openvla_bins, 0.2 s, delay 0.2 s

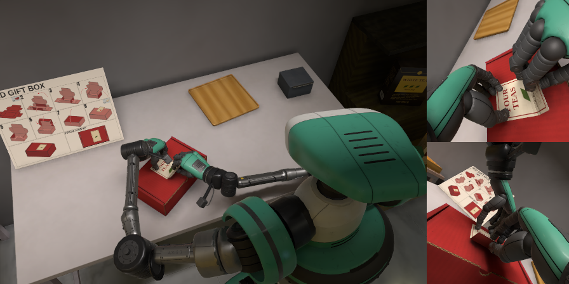R -127 93 1279, -54 15 83, -60 -76 -26, 3, tips 17 37 124, 21 55 125, 4 56 124, -12 54 121, -27 54 109. L -194 71 1316, -1 62 79, -33 74 -59, 36, tips 15 -21 125, 21 -72 126, 4 -72 125, -12 -73 122, -28 -75 109. Base. Camera 1174, 1 -62 -78

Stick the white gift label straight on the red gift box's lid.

139 132 124 128 128 128 73 128 127 128 128 129 128 128 128 128 128 129 128 128 129 128 128 128 128 128 128 128 97 128 127 128 128 128 128 128 128 128 128 128 128 128 128 128 128 128 128
